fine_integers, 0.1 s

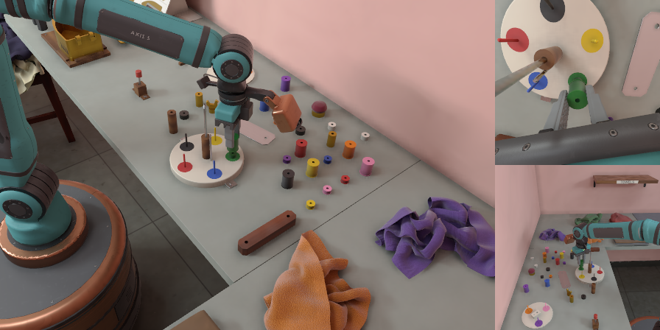R 521 -366 78, 0 0 -100, 83 56 0, 27. Base. Camera 28 -1089 817, 44 58 -69, 82 -58 3
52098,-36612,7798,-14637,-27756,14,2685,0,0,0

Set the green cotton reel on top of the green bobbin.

52102,-36583,6402,-14637,-27756,14,0,0,-7,-1
